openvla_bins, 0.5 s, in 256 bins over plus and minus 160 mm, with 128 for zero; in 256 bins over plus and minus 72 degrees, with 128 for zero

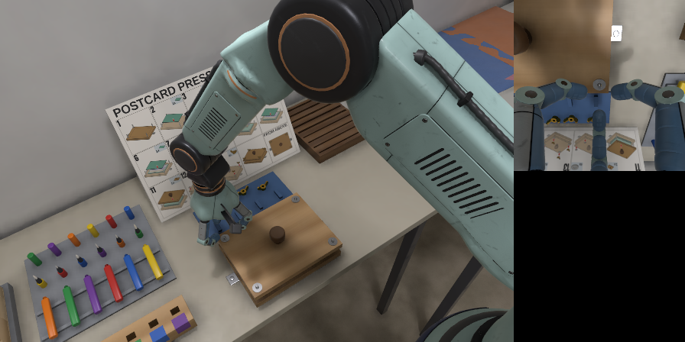R -74 125 823, 9 66 74, -100 7 5, 33, tips 0 -25 137, 21 12 136, -22 12 136. Base. Camera 1559, -8 -66 -75

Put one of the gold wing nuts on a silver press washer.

128 128 128 128 128 128 255 128 91 130 159 146 131 96 147 131 128 128 128
